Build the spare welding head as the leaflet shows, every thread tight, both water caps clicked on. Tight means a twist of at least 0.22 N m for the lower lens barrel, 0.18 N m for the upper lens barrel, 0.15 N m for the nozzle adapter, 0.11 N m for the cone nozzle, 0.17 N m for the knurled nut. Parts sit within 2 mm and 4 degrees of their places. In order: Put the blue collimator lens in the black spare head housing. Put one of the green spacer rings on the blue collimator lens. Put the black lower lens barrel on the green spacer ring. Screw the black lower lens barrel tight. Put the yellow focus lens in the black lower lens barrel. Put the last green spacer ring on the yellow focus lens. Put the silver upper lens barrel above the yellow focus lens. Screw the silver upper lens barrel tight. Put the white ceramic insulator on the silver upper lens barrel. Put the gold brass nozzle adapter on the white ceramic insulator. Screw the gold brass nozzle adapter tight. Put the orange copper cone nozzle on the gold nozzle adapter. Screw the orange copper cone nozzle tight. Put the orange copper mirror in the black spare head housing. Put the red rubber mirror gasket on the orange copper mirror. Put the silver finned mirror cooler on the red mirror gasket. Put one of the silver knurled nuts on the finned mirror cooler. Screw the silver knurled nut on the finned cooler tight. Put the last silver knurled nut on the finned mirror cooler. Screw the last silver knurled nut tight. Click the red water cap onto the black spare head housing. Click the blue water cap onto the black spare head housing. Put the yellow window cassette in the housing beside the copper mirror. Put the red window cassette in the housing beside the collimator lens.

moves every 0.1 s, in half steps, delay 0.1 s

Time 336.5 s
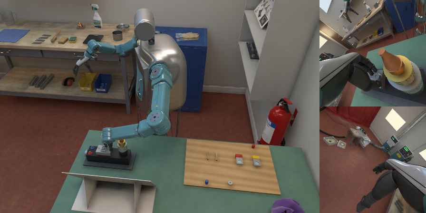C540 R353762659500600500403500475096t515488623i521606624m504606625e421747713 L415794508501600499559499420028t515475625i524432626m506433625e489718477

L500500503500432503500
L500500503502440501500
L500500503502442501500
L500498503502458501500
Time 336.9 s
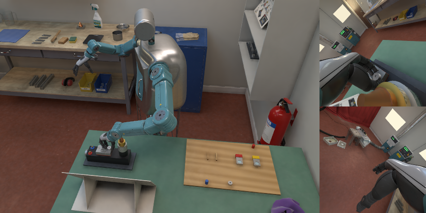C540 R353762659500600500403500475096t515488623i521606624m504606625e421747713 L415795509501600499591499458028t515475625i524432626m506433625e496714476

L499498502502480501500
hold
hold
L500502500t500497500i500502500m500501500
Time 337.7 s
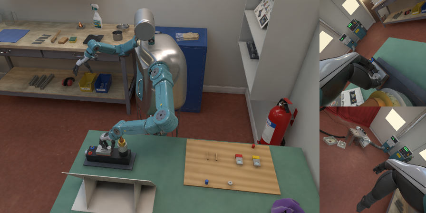C540 R353762659500600500403500475096t515488623i521606624m504606625e421747713 L415795509500600500594500467019t515470625i524437626m506437626e497714477

L498502499500536497500t500496499i500503499m500501500
L500502500500550497500t500490497i499505498m500503498
L501502498500556500500t501484495i498507497m500504497
L501502498500568500500t501481494i498509497m500506497
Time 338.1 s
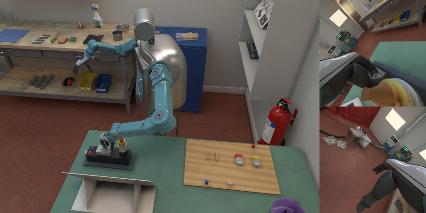C540 R353762659500600500403500475096t515488623i521606624m504606625e421747713 L415795509501600500581499442017t516470625i524438626m506438625e495714476

L500500500500584500500t501483495
L499500502502596501500i498511497
L499500502502604501500
L499500502500608500500e414528522
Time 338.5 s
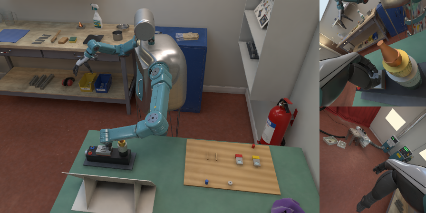C540 R353762659500600500403500475096t515488623i521606624m504606625e421747713 L415795509500600500532500405016t515468625i524438626m506438625e486719478

L500500500500610500500
L502500501498610499500
L502500501498610499500
L502500501497610500500e427502532
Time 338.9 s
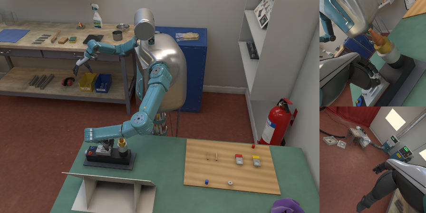C540 R353762659500600500403500475096t515488623i521606624m504606625e421746713 L415795509500600501454501411016t515469625i524438626m506439625e468725483

L502500501497610500500
L500500500497610500500
L500500500498610499500
L501500498498590499500e472484514
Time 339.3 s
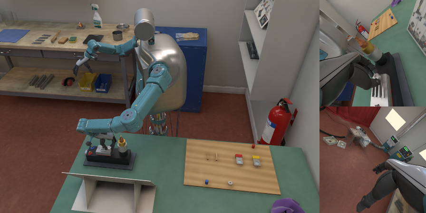C540 R353762659500600500403500475096t515488623i521606624m504606625e421746713 L415795509500600501404500472016t515469625i524438626m506439625e455725490

L501500498497548500500
Lt501485496i499508498m500504499
Lt500487497i499507498m500503499
L501500498500500500500t500487496i499508497
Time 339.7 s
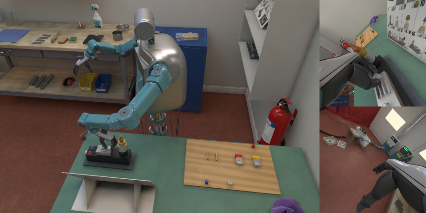C540 R353762659500600500403500475096t515488623i521606624m504606625e421746713 L415795509500600500400500502016t516469625i524438626m506439625e451723492

Lt501485495m500504498
L501500498500498500500t500491498i499505499m500502499
L501498498500496500500t500499500i499500500m500501500
L501498498500490500500t500501500i500499500m500499500
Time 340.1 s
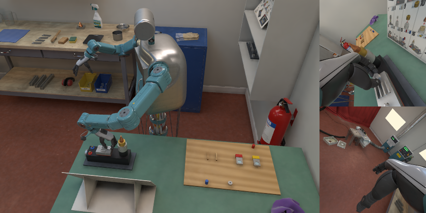C540 R353762659500600500403500475096t515488623i521606624m504606625e421746713 L415795509500600500400500502016t515470625i525438626m506439625e451723492

L500498500500484500500t500501500i500498500m500498500
L500498500500466500500t500501500i500497500m500497500
L500500500500436500500t501502500i500497500m500497500
L500500500499412502500t501505499i500494500m500495500
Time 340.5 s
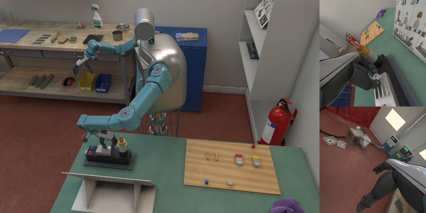C540 R353762659500600500403500475096t515488623i521606624m504606625e421746713 L415794509500600500402500482021t515472625i524436626m506436625e452724491

L501500498499398502500t500503499i500496499m500497500e544500473
L501500498500394500500t500501499m500498500
L500500500500392500500i499500500
L500500500500392500500
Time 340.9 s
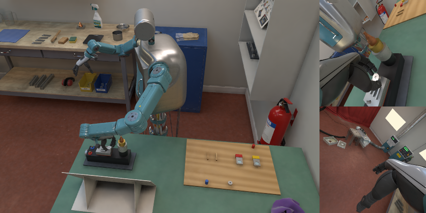C540 R353762659500600500403500475096t515488623i521606624m504606625e421746713 L415794509501600499440500420028t515475624i524431625m506433625e461724486

L500500500502392501500e584480467
L500500500500390503500
L500498500500390503500
L500498500502396501500
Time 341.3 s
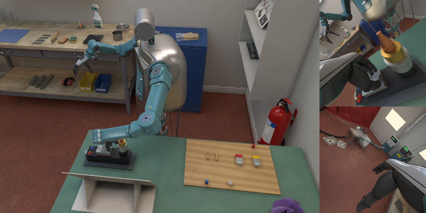C540 R353762659500600500403500475096t515488623i521606624m504606625e421746713 L415795509501600499517499401028t516475624i523432626m506433625e478721479

L500500500502406501500
L502502501499414502500
L502500501499426502500
L500498503500436503500
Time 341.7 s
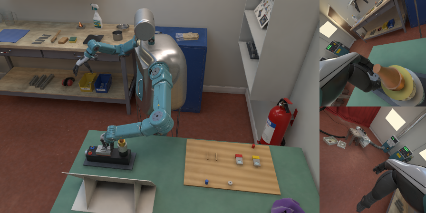C540 R353762659500600500403500475096t515488623i521606624m504606625e421746713 L415795508501600499575498434028t516475624i523432626m506433625e492715477

L500500503502442501500
L500500503502446501500
L499500502502466501500
hold
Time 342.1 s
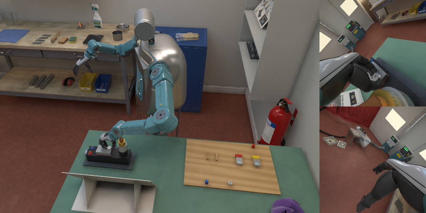C540 R353762659500600500403500475096t515488623i521606624m504606625e421746713 L415795509501600500595499468028t516475624i523432626m506433625e497713476

hold
hold
L500502500500502500500t500496500i500506499m500505500
L500500500500506500500
L500500500500514500500t499496500i500506500m500505500
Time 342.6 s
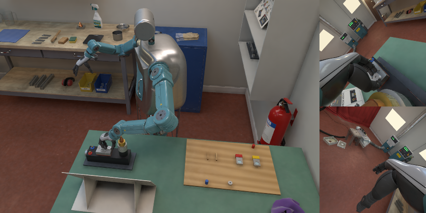C540 R353762659500600500403500475096t515488623i521606624m504606625e421746713 L415795509500600500595500470026t516474624i523433626m506433625e497713476

L500500500500522500500t499496500i500504500m500505500
L501502498498536499500i500499500m500501500
L501502498498550499500t500498499i500502499m500501499
L500502500500556500500t500493498i499504499m500504498
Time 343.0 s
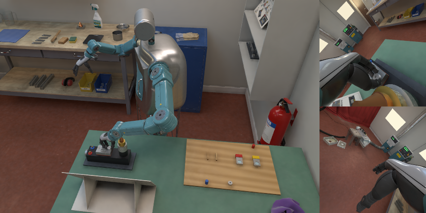C540 R353762659500600500403500475096t515488623i521606624m504606625e421746713 L415795509501600500589499455018t515470624i524437626m506438626e496713476

L500502500500568500500t501489497i499508498m500507497
L500500500500584500500t501487496m500507497
L500500500503596500500i499509497m500507497
L500500500503604500500
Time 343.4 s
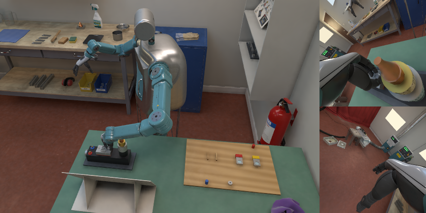C540 R353762659500600500403500475096t515488623i521606624m504606625e421746713 L415795509501600499556499417016t516469624i524438625m506438625e489717477

L502500501500608500500
L502500501499610502500t500488497
L502498501498610499500e413514531
L502498501498610499500
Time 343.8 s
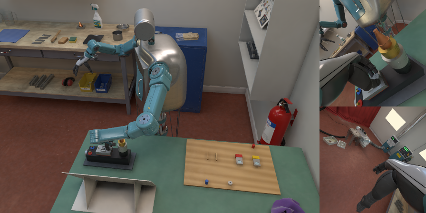C540 R353762659500600500403500475096t515488623i521606624m504606625e421746713 L415795509500600500482500402016t516469624i524439625m507438625e473724481

L500500500498610499500t501486496i499506498
L500500500498610499500
L501498498497610500500e449494526
L501500498499610502500
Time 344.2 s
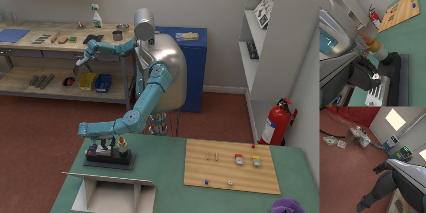C540 R353762659500600500403500475096t515488623i521606624m504606625e421746713 L415795509500600501417501445016t516470624i524439625m507439625e457726489

L500500500498588499500e469484514
L500498500498546499500
Lt500489497i499505499m499505498
Lt500491498i499504499
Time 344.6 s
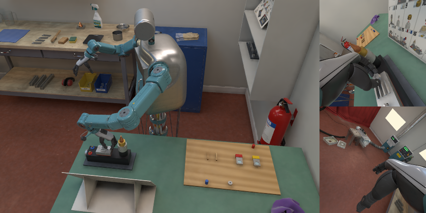C540 R353762659500600500403500475096t515488623i521606624m504606625e421746713 L415795509501600500400501502016t516470624i524439625m507439625e451723492

L501500498500500500500m500504499
hold
hold
L500498500500496500500t500495499i500502500m500503499
L500498500500492500500t500499500i500501500m499500500
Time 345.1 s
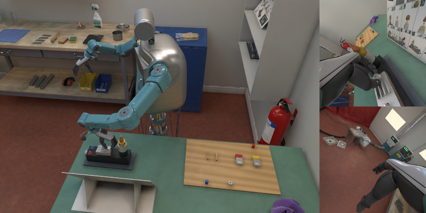C540 R353762659500600500403500475096t515488623i521606624m504606625e421746713 L415795509500600500400500502017t516470624i524439625m506438625e451723492

L500498500500486500500t500501500i500499500m499499500
L500498500500476500500t500501500i500498500m500498500
L500498500500450500500t500502500i500497500m500498500
L500500500500422500500t500503500i500497500m500497500
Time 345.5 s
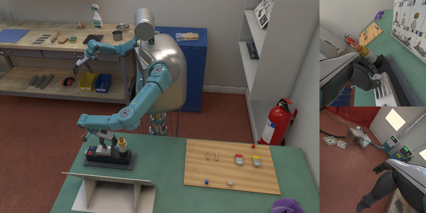C540 R353762659500600500403500475096t515488623i521606624m504606625e421746713 L415794509500600500401500487020t515472625i524437626m506436626e452724491

L500500500500402500500i500496500m500497500
L501500498500394500500m500497500e551496471
L501500498500392500500
L500500500500392500500
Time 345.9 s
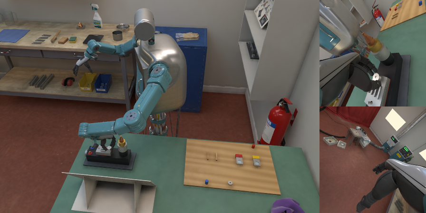C540 R353762659500600500403500475096t515488623i521606624m504606625e421746713 L415794509501600500434500425026t515474625i524433626m506433626e459724487

L500500500499392502500
L500500500500392503500
L502500501502390501500e588468472
L502500501502392501500
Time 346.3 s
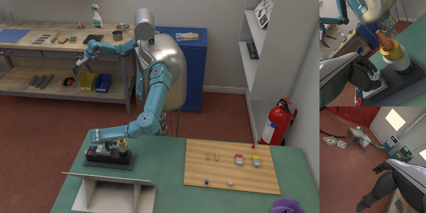C540 R353762659500600500403500475096t515488623i521606624m504606625e421746713 L415794509501600499508499400027t515474625i524433626m506432626e476722480

L502498501500402503500
L502500501499412502500
L500500500499422502500
L502500501502432501500
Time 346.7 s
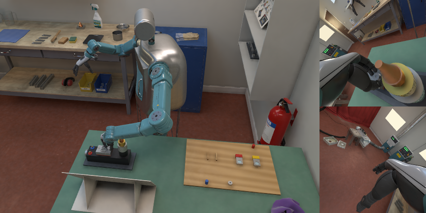C540 R353762659500600500403500475096t515488623i521606624m504606625e421746713 L415794509501600499571498429027t515474625i524433626m506432626e491715477

L500500503502440501500
L500500503502444501500
L500500503502456501500
hold
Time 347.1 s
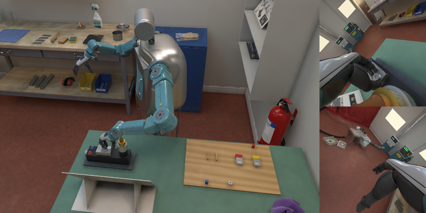C540 R353762659500600500403500475096t515488623i521606624m504606625e421746713 L415794509501600500594499465027t515474625i524433626m506432626e496713476

L498500499
hold
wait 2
L500500500500502500500t500494500i500506500m501506500
L500500500500506500500
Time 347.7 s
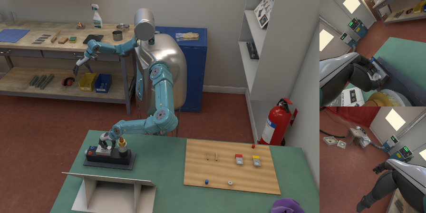C540 R353762659500600500403500475096t515488623i521606624m504606625e421746713 L415794509501600500595500470027t515474625i524433626m506432626e497713476

L500500500500514500500t500494500i500506500m500506500
L500500500500522500500t500500499i500504500m500507500
L500502500500536500500t500494498i499504498m500504498
L500502500500548500500t501485495i498508497m500507496
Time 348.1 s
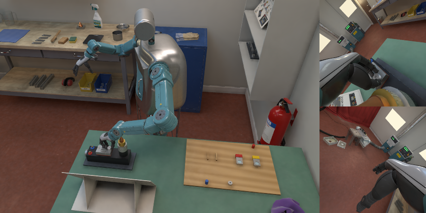C540 R353762659500600500403500475096t515488623i521606624m504606625e421746713 L415794509500600500592500461018t515470625i524437626m506438626e496713476

L501502498500556500500t502477492i498511496m499509494
L501500498500568500500t502476492i498512496m499510495
L500500500500582500500t501478492
L499500502500594500500t501480493m500511495
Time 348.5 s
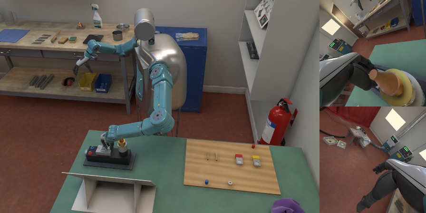C540 R353762659500600500403500475096t515488623i521606624m504606625e421746713 L415795509501600500569499428014t516467623i524438625m506439625e492715477

L499502502500602500500
L499502502502606501500
L500502503500606500500
L502502501500606500500
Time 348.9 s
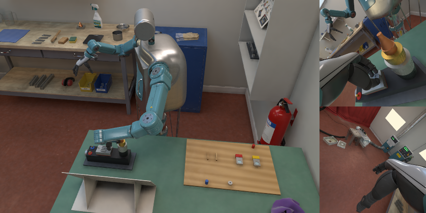C540 R353762659500600500403500475096t515488623i521606624m504606625e421746713 L415795509500600500504500400014t516467624i524438625m506439625e478722480

L502502501498608499500
L502502501498608499500e423504534
L502502501498608499500
L503502500498600499500
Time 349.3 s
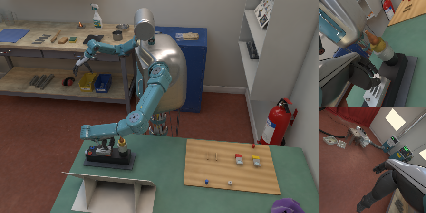C540 R353762659500600500403500475096t515488623i521606624m504606625e421746713 L415794509500600501432501426014t518468624i524439625m506440625e461725486

L502502497497586500500t497479492m500509496
L502502497497572500500
L501502496497562500500t493483494i498510496m500506497e480490510
L502504494500546500500t497490498i499508498m500505498
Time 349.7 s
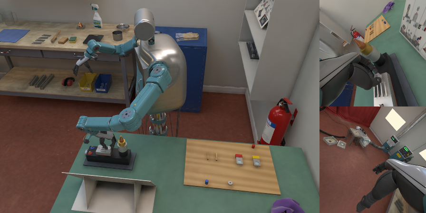C540 R353762659500600500403500475096t515488623i521606624m504606625e421746713 L415794510500600501402500481009t520464623i524439625m506441625e453725491

L501506493500524500500
Lt499491497i499506499m500504498
Lt499490496i499506498m500505497
Lt499489496
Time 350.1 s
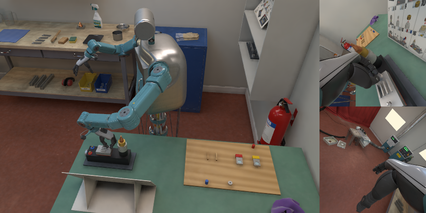C540 R353762659500600500403500475096t515488623i521606624m504606625e421746713 L415794510501600501400501503004t518462623i523442625m506443625e451724492

L500500497500500500500t499488495i499507498m500505497
Lt499487495m500506497
Lt499486494i499508497m500506497
L500502497t499485494
L500500500500500500500t499484493i498508496m500506496
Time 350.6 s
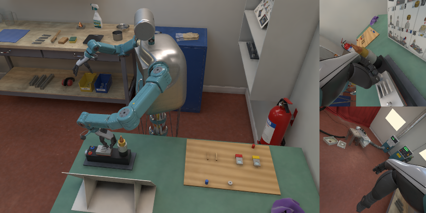C540 R353762659500600500403500475096t515488623i521606624m504606625e421746713 L415793510501600502400501503004t518462623i523443625m506444624e451724492

hold
hold
hold
hold
hold
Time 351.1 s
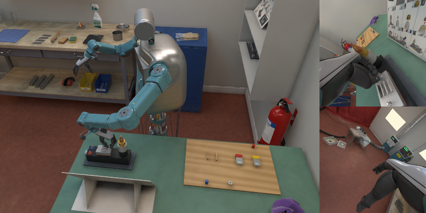C540 R353762659500600500403500475096t515488623i521606624m504606625e421746713 L415794510501600502400501503003t518461623i523442624m506444623e451724492

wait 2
L501502496499496502500m500506497
L502506491496492502500t499489495i499506498m500503498
L502506491496486502500t498501500i500498500m501495501
L502506491497474500500t497511502i501492501m501489502
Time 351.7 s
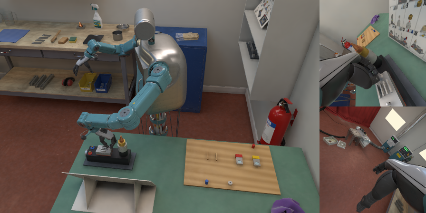C540 R353762660500600500403500475096t515488623i521606624m504606625e421746713 L415794510500600500400500499004t518462623i523442624m505444623e451724492

L502506491500448500500t498513502i501490501m501487502
L503504492500420500500t498515502i501489501m501487502
L501506496499404502500t500516502i500495501m500495501
L498504499500400500500t500511501i500499500m500499500e545500474
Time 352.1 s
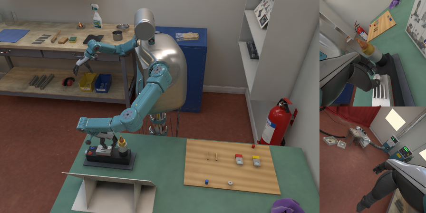C540 R353762659500600500403500475096t515488623i521606624m504606625e421746713 L415794509500600500410500457026t515473624i524432625m507431625e455725490

L498500499500400500500t500502500m500501500
L500498500500400500500t501497500
L500500500500398500500t501495500
L500500500502406501500
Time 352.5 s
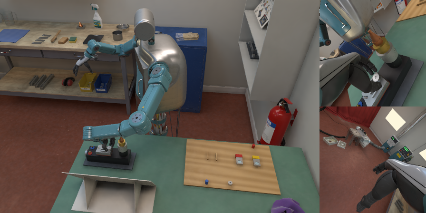C540 R353762659500600500403500475096t515488623i521606624m504606625e421746713 L415794509501600499462499407030t515477624i524432625m506432625e466724484

L500506500502440501500
L500512500
L499512502
hold
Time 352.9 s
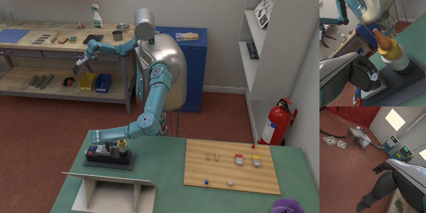C540 R353762659500600500403500475096t515488623i521606624m504606625e421746713 L415796509501600500497500400028t515474624i524432625m507432625e476724480

hold
hold
L498500499500502500500t500495500i500504500m500504500
L498500499500504500500e494494501
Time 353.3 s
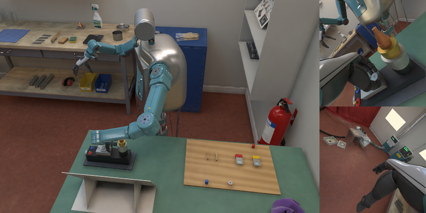C540 R353762659500600500403500475096t515488623i521606624m504606625e421746713 L415796509500600500497500400027t515474624i524432625m507432625e476724481

L498500499500504500500i500504500m500505500
L500500500500506500500t500496500i500505500m500505500
L502500501500506500500t500498500m500505500
L500500500500506500500t500499500i499500500m499500500
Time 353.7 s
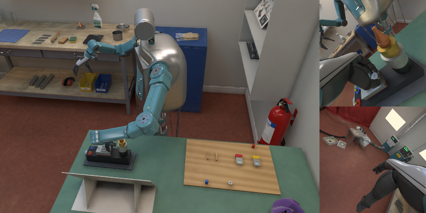C540 R353762659500600500403500475096t515488623i521606624m504606625e421746713 L415796509500600500493500400018t515470625i524437625m507437625e475723481

L500500500500506500500t501487496i499505498m499505498
L500500500500508500500t502474490i498511496m499510495
L500500500500522500500t504465484i497516494m500515492
L499500502500538500500t504467485
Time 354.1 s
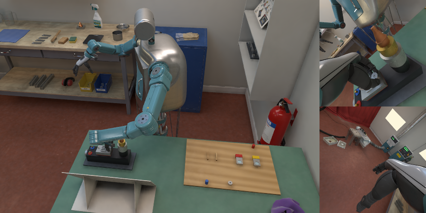C540 R353762659500600500403500475096t515488623i521606624m504606625e421746713 L415796509500600500487500401014t515468624i524438625m506438625e474724481

L500498503500546500500i497516494m500516492
L502498501500546500500t501468485m499515493
L503498500500546500500m499514494
L503498500498548499500t497468485m499513494
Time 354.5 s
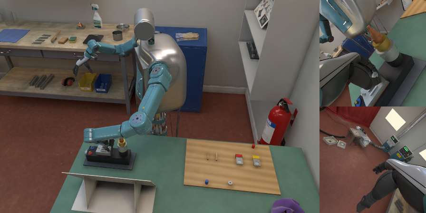C540 R353762659500600500403500475096t515488623i521606624m504606625e421746713 L414796509500600500457500410013t521467624i524438625m506441624e467725484

L504498501498548499500
L504498498500548500500e470496512
L504498498500548500500t493469486
L505498496498546499500
